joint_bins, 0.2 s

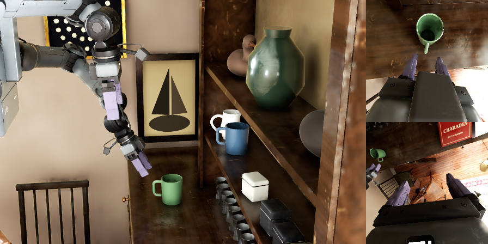R joints -18 135 47 124 -70 43 -14, 389 -241 511, 9 7 -99, -9 -99 -8, 94. L joints 73 61 -104 114 -37 -34 112, 484 251 122, 48 -13 -87, -26 -97 0, 48. Torso joints 683. Base. Camera 404 -1466 873, 12 94 -31, 99 -13 0

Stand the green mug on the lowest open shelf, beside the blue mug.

128 128 128 128 128 128 128 255 126 125 128 123 131 129 125 131 128 128 128 128
